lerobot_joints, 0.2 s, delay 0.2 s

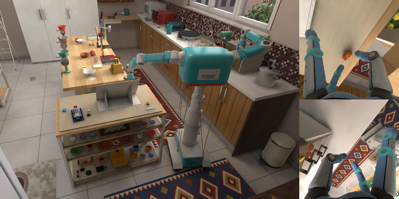R joints 37 103 -22 103 -74 100 105, 359 -517 450, 1 0 -100, -7 100 0, 18, tips 0 -15 123, 95 0 110, 0 16 123, -96 0 108. L joints 38 75 -77 55 -72 52 69, 366 665 70, -1 1 -100, 3 100 1, 42, tips 0 28 123, 91 0 113, 0 -28 123, -94 0 110. Torso joints 562. Base. Camera -1606 704 1202, 82 -11 -56, -11 -99 4
{"right_j1.pos": 37.3, "right_j2.pos": 102.6, "right_j3.pos": -22.0, "right_j4.pos": 102.7, "right_j5.pos": -73.6, "right_j6.pos": 99.9, "right_j7.pos": 104.8, "right_grip.pos": 15, "right_thumb_x.pos": 0.0, "right_thumb_y.pos": -15.5, "right_thumb_z.pos": 123.4, "right_index_x.pos": 94.8, "right_index_y.pos": 0.0, "right_index_z.pos": 109.9, "right_middle_x.pos": 0.0, "right_middle_y.pos": 16.3, "right_middle_z.pos": 123.3, "right_ring_x.pos": -96.0, "right_ring_y.pos": 0.0, "right_ring_z.pos": 108.3, "left_j1.pos": 37.6, "left_j2.pos": 74.8, "left_j3.pos": -77.3, "left_j4.pos": 54.6, "left_j5.pos": -71.8, "left_j6.pos": 51.5, "left_j7.pos": 69.4, "left_grip.pos": 33, "left_thumb_x.pos": 0.0, "left_thumb_y.pos": 27.5, "left_thumb_z.pos": 123.2, "left_index_x.pos": 90.6, "left_index_y.pos": 0.0, "left_index_z.pos": 113.3, "left_middle_x.pos": 0.0, "left_middle_y.pos": -27.7, "left_middle_z.pos": 123.1, "left_ring_x.pos": -94.2, "left_ring_y.pos": 0.0, "left_ring_z.pos": 110.4, "t1.pos": 562.3, "forward.pos": 0.0, "left.pos": 0.0, "turn_left.pos": 0.0}

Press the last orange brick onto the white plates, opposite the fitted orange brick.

{"right_j1.pos": 37.3, "right_j2.pos": 102.6, "right_j3.pos": -22.0, "right_j4.pos": 102.7, "right_j5.pos": -73.6, "right_j6.pos": 99.9, "right_j7.pos": 104.8, "right_grip.pos": 15, "right_thumb_x.pos": 0.0, "right_thumb_y.pos": -16.1, "right_thumb_z.pos": 122.8, "right_index_x.pos": 97.1, "right_index_y.pos": 0.0, "right_index_z.pos": 107.6, "right_middle_x.pos": 0.0, "right_middle_y.pos": 15.7, "right_middle_z.pos": 122.7, "right_ring_x.pos": -95.8, "right_ring_y.pos": 0.0, "right_ring_z.pos": 108.6, "left_j1.pos": 37.5, "left_j2.pos": 73.2, "left_j3.pos": -77.6, "left_j4.pos": 53.8, "left_j5.pos": -72.3, "left_j6.pos": 50.7, "left_j7.pos": 70.1, "left_grip.pos": 33, "left_thumb_x.pos": 0.0, "left_thumb_y.pos": 27.6, "left_thumb_z.pos": 123.2, "left_index_x.pos": 94.1, "left_index_y.pos": 0.0, "left_index_z.pos": 110.1, "left_middle_x.pos": 0.0, "left_middle_y.pos": -27.8, "left_middle_z.pos": 123.1, "left_ring_x.pos": -96.7, "left_ring_y.pos": 0.0, "left_ring_z.pos": 108.0, "t1.pos": 562.3, "forward.pos": 0.0, "left.pos": 0.0, "turn_left.pos": 0.0}
